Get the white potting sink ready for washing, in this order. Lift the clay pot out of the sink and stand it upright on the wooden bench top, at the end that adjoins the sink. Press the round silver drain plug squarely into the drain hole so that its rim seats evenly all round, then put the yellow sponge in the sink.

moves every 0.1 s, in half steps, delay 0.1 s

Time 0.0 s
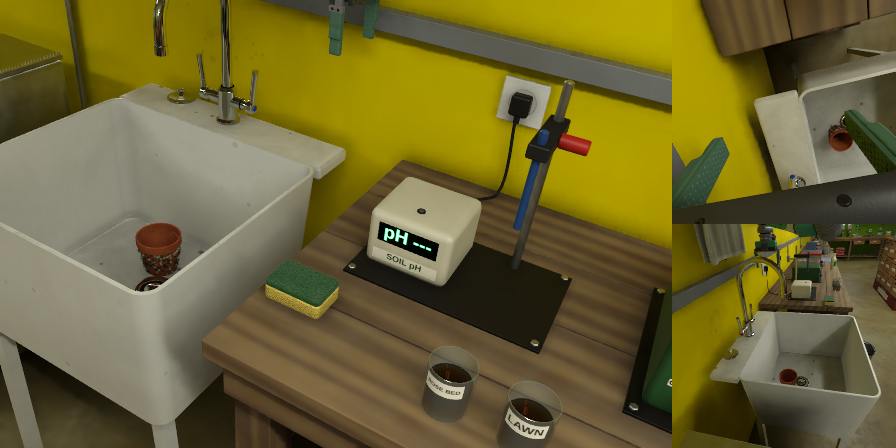C535 R513595529500600500449500414110e440545484

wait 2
R503500503501498498500e505510491
R507502504504496493500e510522478
R511504507505492489500e516534463
R506506510507488489500e524544451
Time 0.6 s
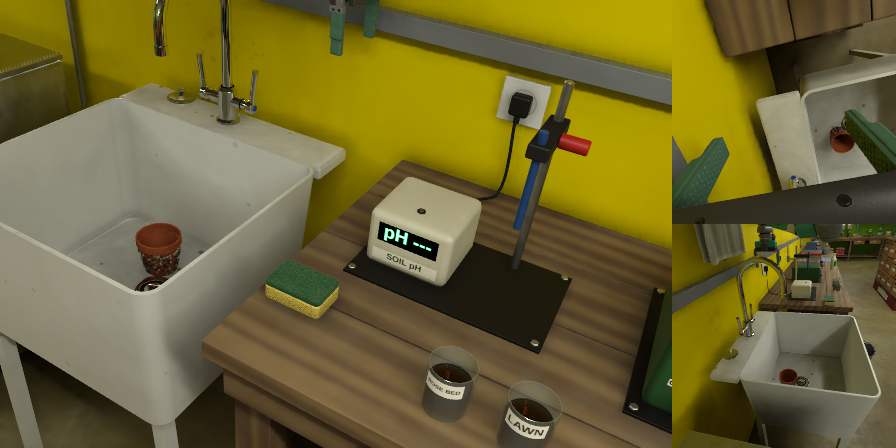C535 R514596529502600501450502413110e441548482

R497512510507482489500e532552436
R484522506507478489500e536556423
R466532501504474493500e541554412
R449544490501470498500e543550404
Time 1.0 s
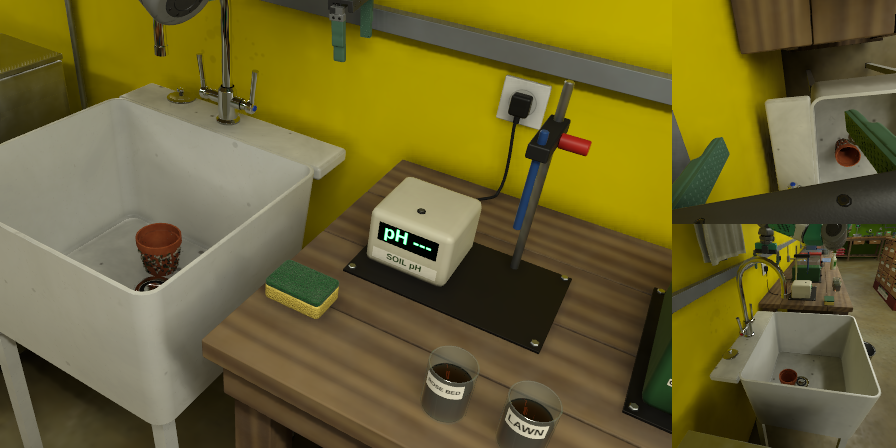C535 R513598531510599506461510408110e446558469

R434554476499470504500e543544402
R426560461496470507500e541536403
R424562452491472510500e537524411
R427556447491476512500e534516422
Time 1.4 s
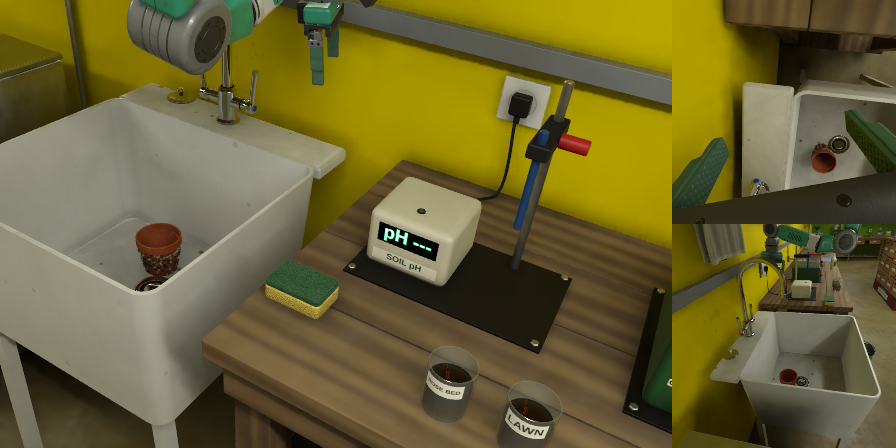C535 R500609527509599507482508402110e455567448

R440548448491482512500
R457534459492488508500
R477518477496494505500
R490506491499498504500
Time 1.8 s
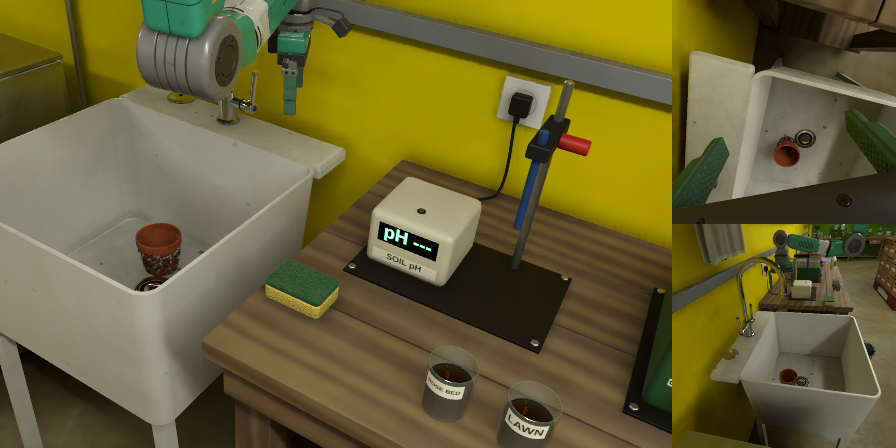C535 R487619517502600501496501400110e461570435

hold
hold
hold
B501500498
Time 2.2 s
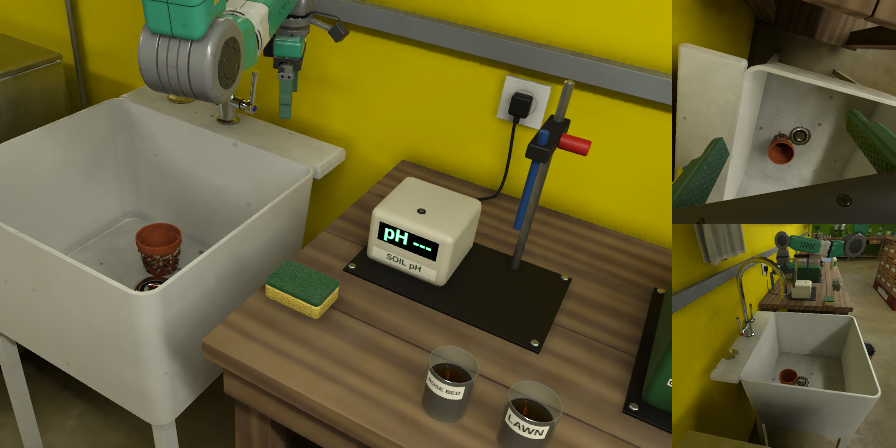C535 R486620516500600500497500400110e461570433

B507500491
B516500479
B527501465
B536502453
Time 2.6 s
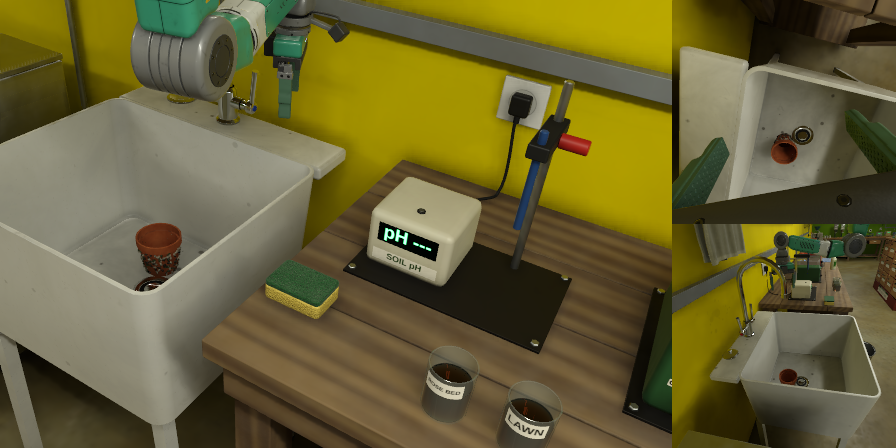C535 R486620517500600500492500400110e459570435

B544503443
B551505435
B555509430
B557512427
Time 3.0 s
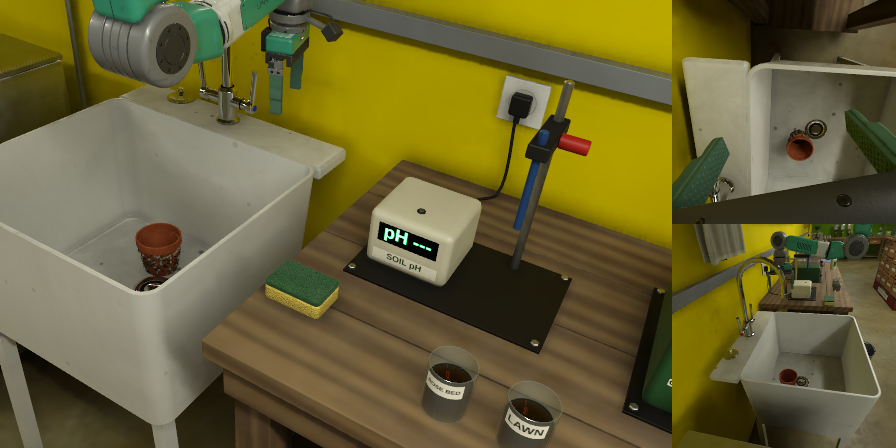C535 R485620520500600500477500403110e444570444

B557515425
B554518428
B549519433
B542520440
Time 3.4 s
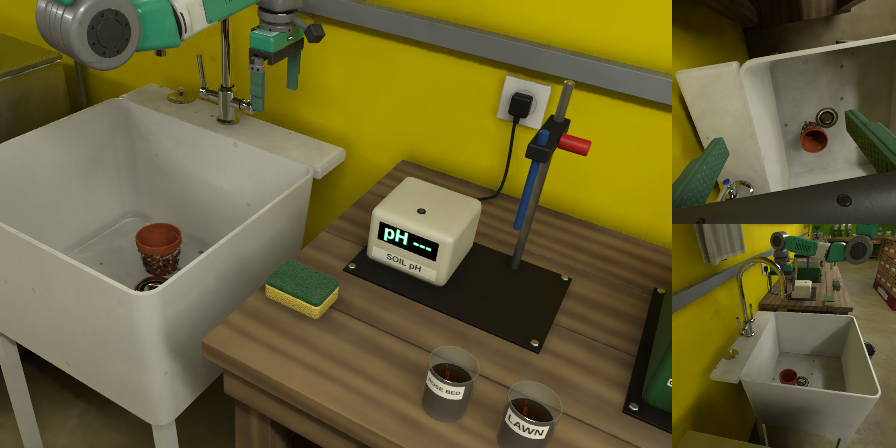C535 R479620520500600500454500411110e424570455

B534518449
B527515460
B517511473
B508506486
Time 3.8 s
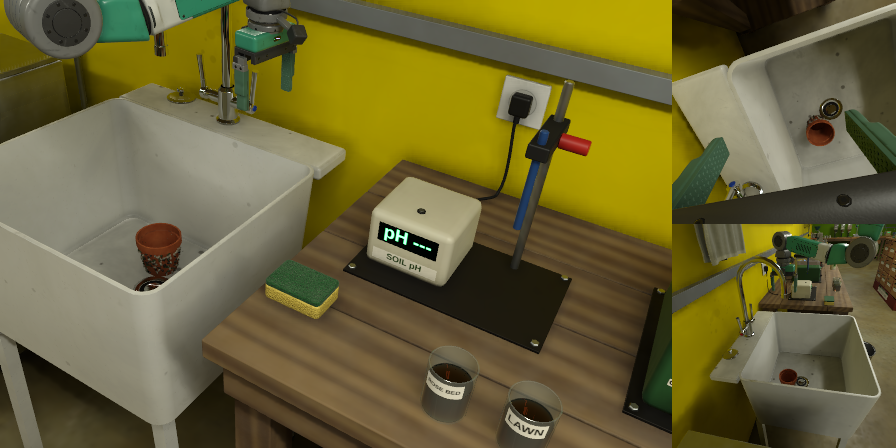C535 R475620518500600500441500419110e409570463

hold
hold
hold
hold
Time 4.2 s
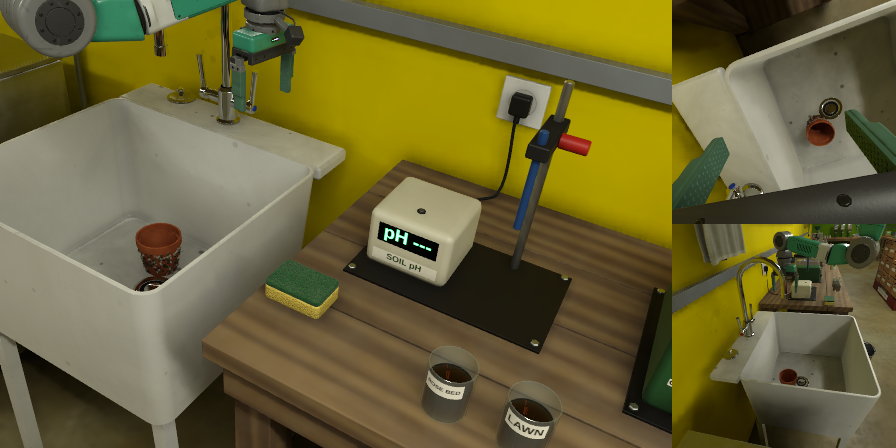C535 R475620518500600500440500420110e407570464

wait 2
R500508500e500508500
R500522500e500522500
R500534500e500536500
R500544500e500542500
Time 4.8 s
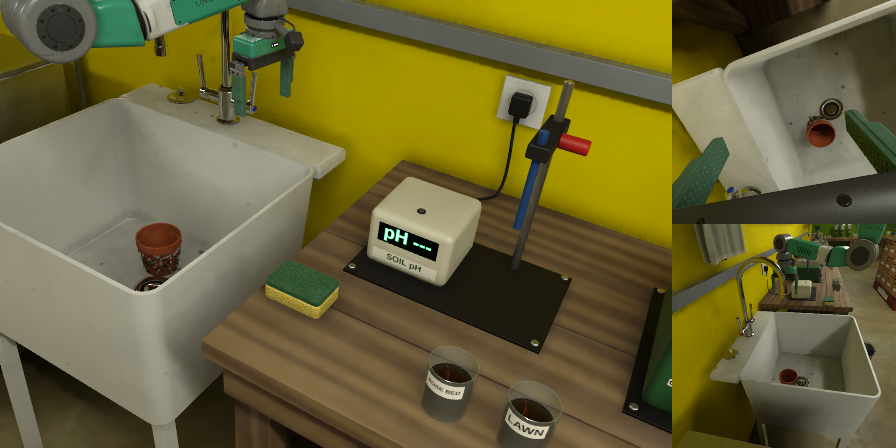C535 R475623518500600500440500420110e407572464

R500554500e501544498
R500552500e501542498
R500542500e500542500
R500540500e500542500
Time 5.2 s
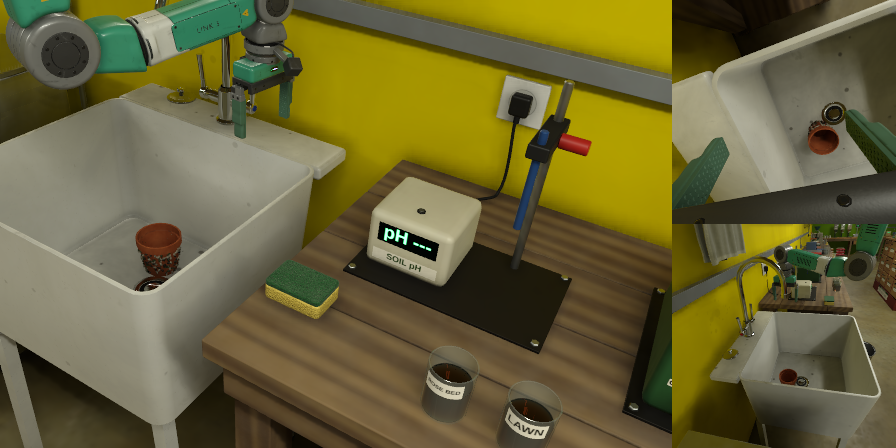C535 R475634518500600500440500420110e407581464

R500544500e500542500
R500542500e500542500
R500538500e500542500
R500540500e500542500
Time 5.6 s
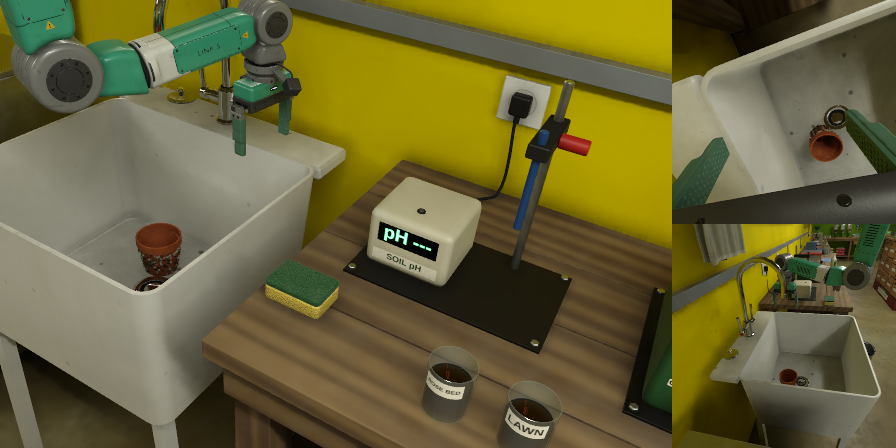C535 R475643518500600500440500420110e407590464

R500542500e500542500
R500540500e500542500
R500540500e500544500
R500532500e499544502
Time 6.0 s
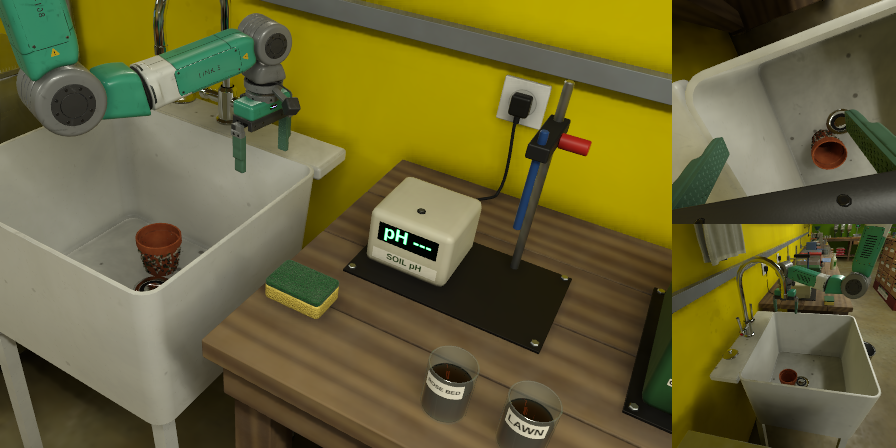C535 R475650518500600500440500420110e407599464

R500520500e499532502
hold
hold
hold
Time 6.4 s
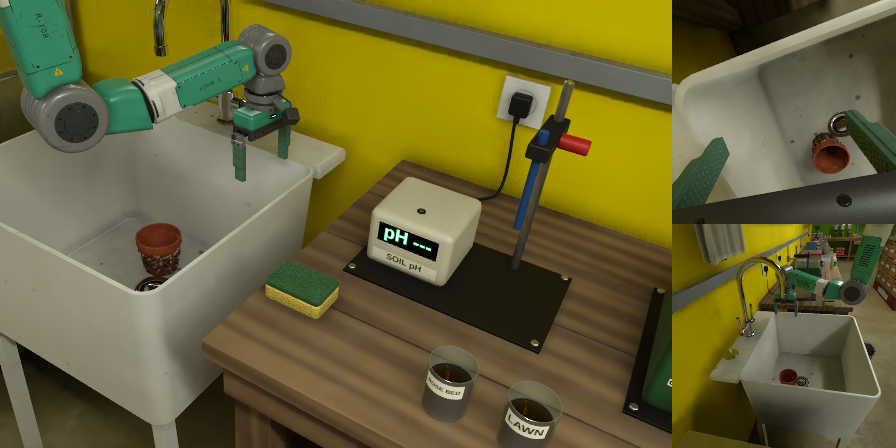C535 R475655518500600500440500420110e407606464

hold
R486514505
R468528510
R450544515
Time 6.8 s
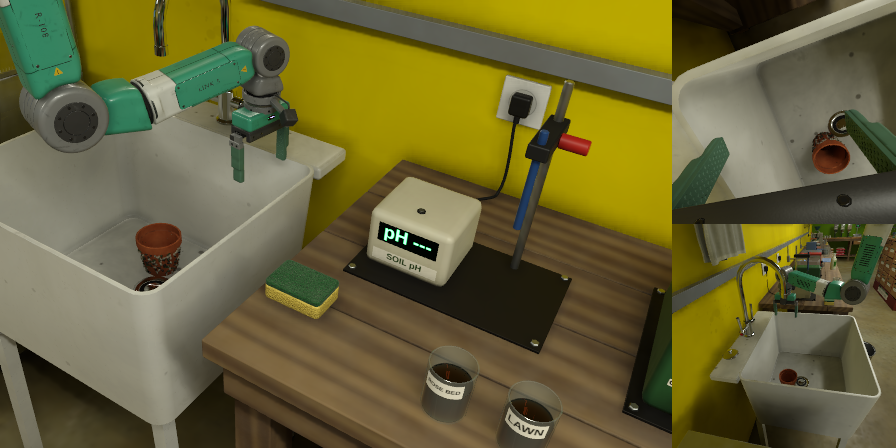C535 R473657518500600500440500420110e407605463

R438554520
R427564524
R421568524
R418572527
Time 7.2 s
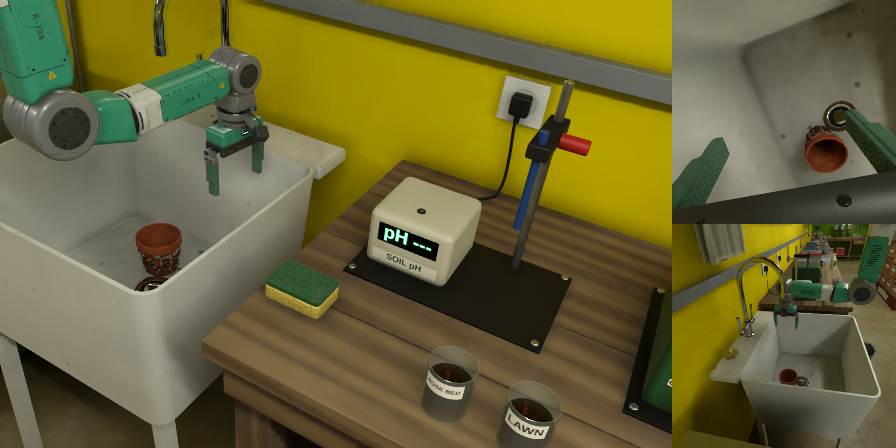C535 R459669523500600500440500420110e405606456

R417572529
R417572529
R420570528
R418572527500498500500
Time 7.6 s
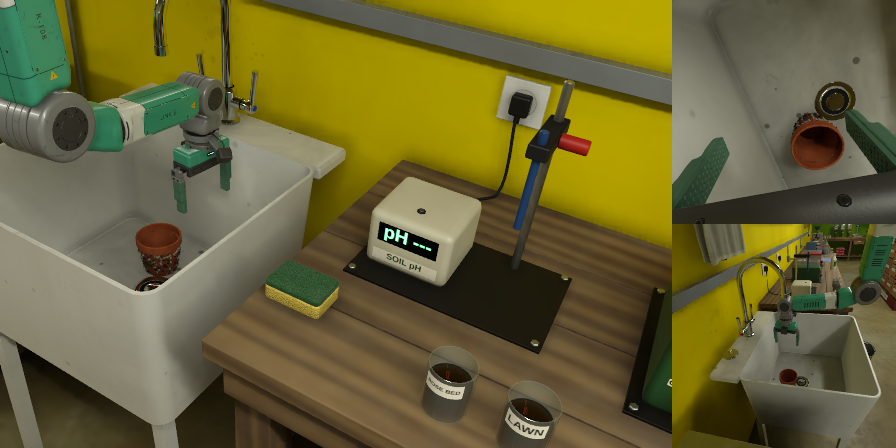C535 R444683528500600500440500420110e404606454

R418572527
R424570527
R429568524
R441558519
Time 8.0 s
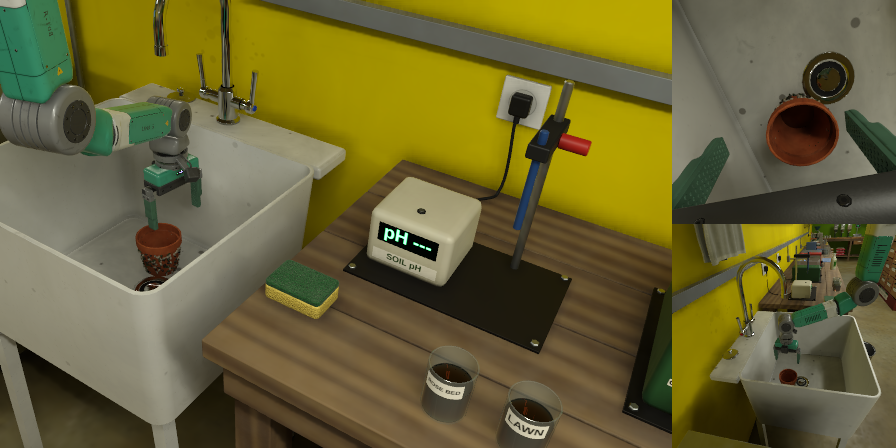C535 R425700535500600499441500419110e403606458

R455548513
R475538508
R486528506
hold
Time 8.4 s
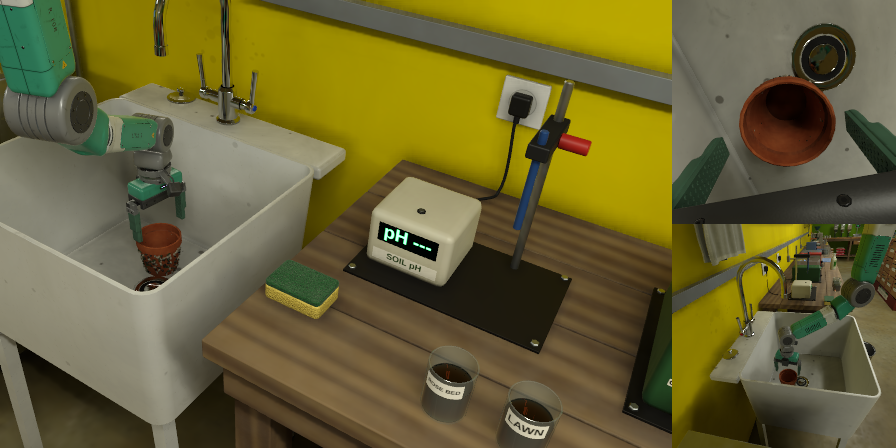C535 R417709538500600500441500419110e402606465

R498502499
R500500500
hold
R499502502
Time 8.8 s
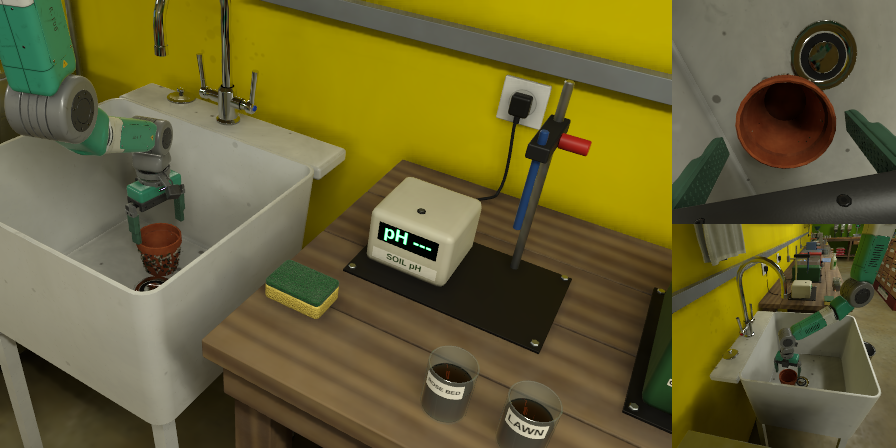C535 R416711538500600500441500419110e402605467

R498518499
R496534499
R498544501
R500548500
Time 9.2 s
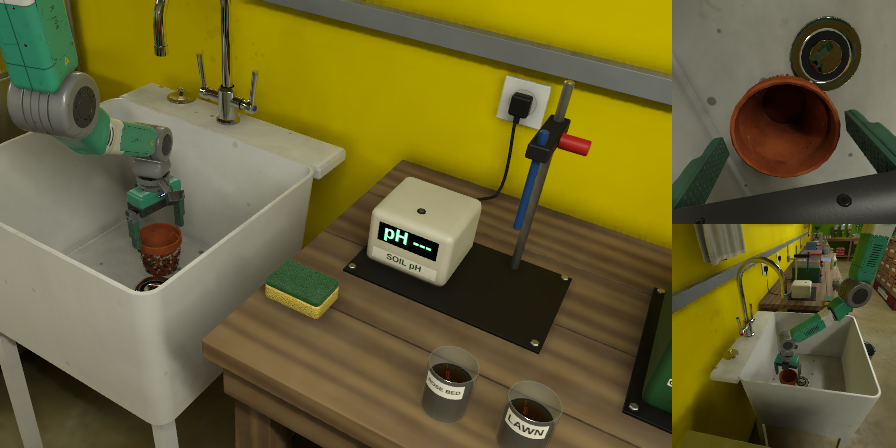C535 R415716538500600500441500419110e402605469

R500540500
R500526500
R500514500
hold
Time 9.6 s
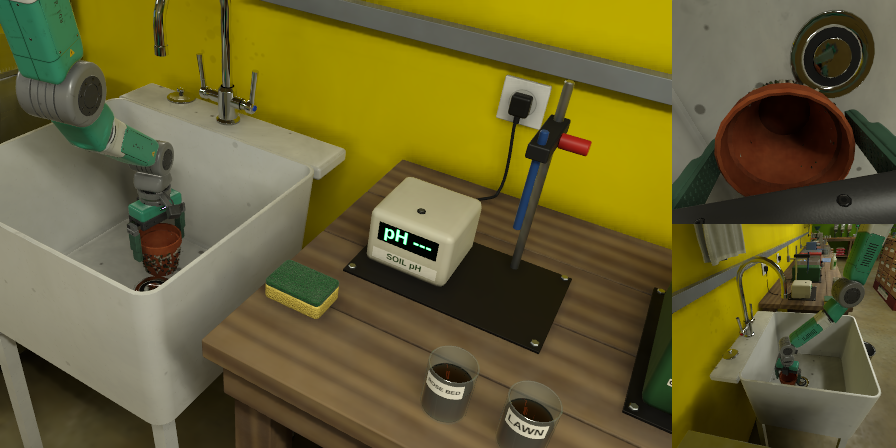C535 R415724538500600500441500419110e402604478

hold
R501500498500500500460
R500500500500500500460
R500500500500500500460
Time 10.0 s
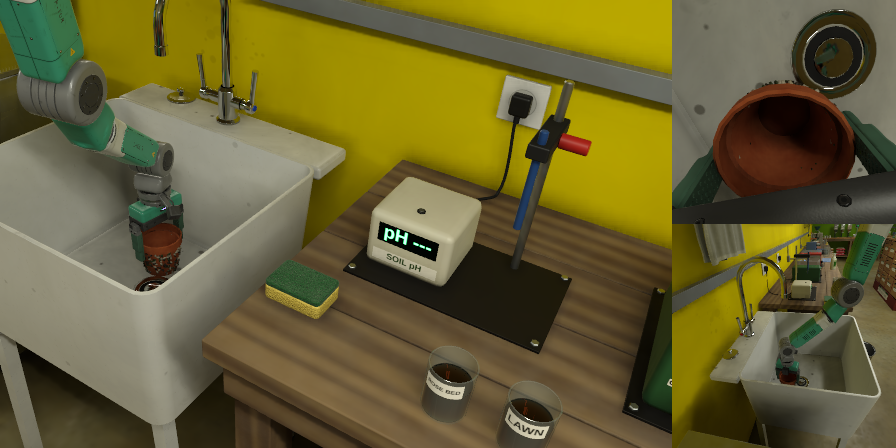C535 R415724538500600500441500419099e402604479

R500500500500500500490
R500500500499500502490
R500500500499500502490
R498500499500500500500
hold
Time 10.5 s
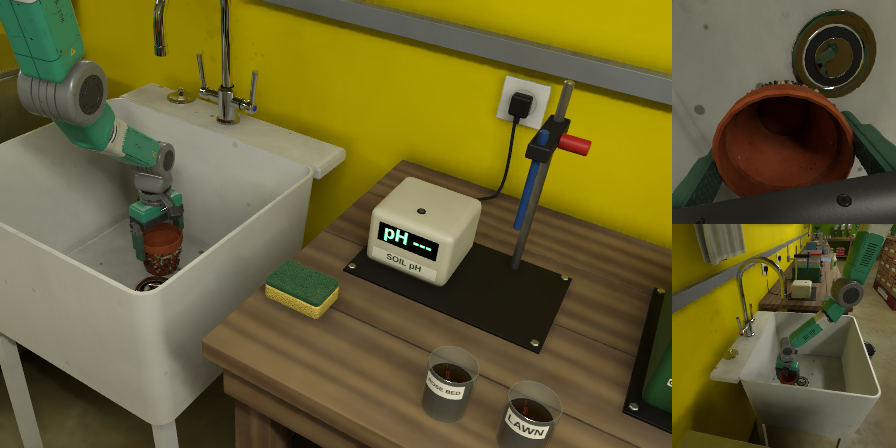C535 R416724538499600500441500419099e402604479

hold
R500500500
hold
hold
R502480499
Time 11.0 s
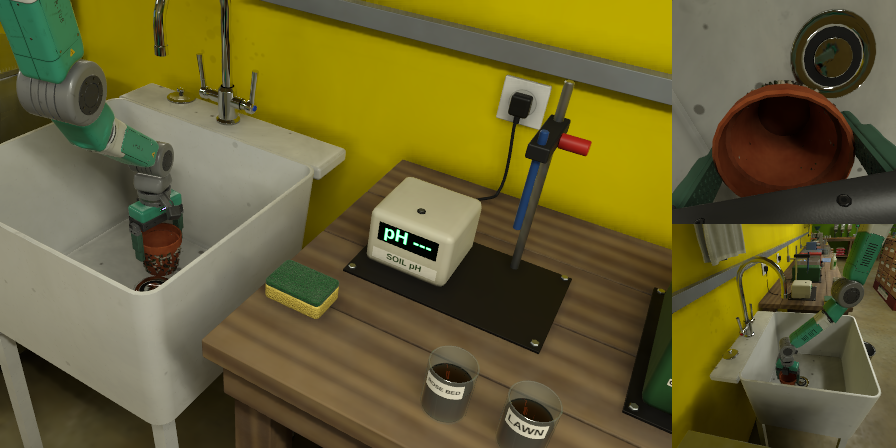C535 R415724538500600500441500419099e402604479

R504458495
R511440482
R518426472
R526414457
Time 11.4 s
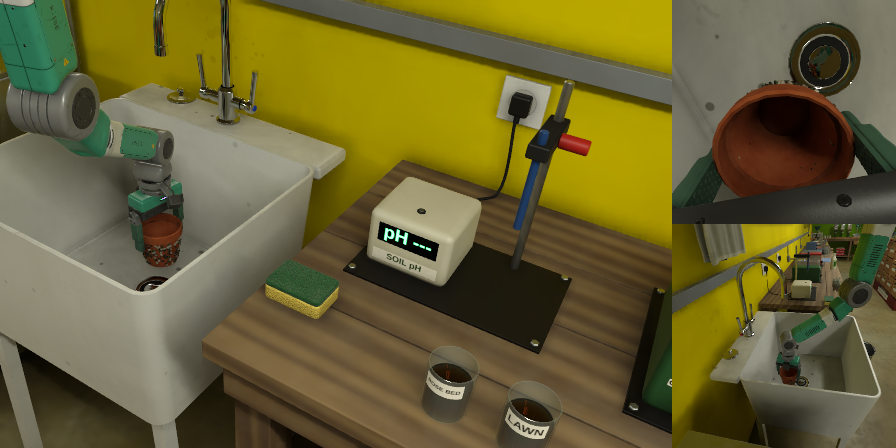C535 R417714536500600500441500419099e402605469

R528410450
R532408444
R534410445500502500500
R536408444500504500500
